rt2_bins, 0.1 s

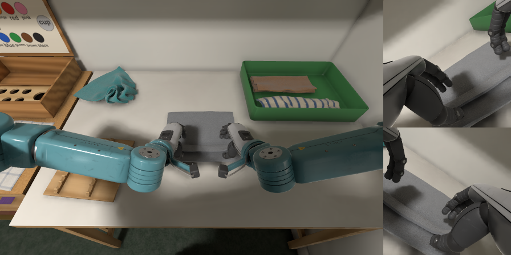R 475 -102 44, 27 21 -94, 96 0 27, 44, tips 15 17 125, 21 76 126, 4 76 126. L 476 31 43, 27 -21 -94, -96 0 -27, 44, tips 15 -18 124, 21 -76 125, 4 -76 125. Base. Head 0 52. Camera 166 0 520, 62 0 -78, 0 -100 0

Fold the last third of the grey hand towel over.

0 130 128 126 128 128 128 138 128 128 128 128 128 128 128 128 128 130 128 125 128 128 128 139 128 128 128 128 128 128 128 128 128 128 128 128 128 128
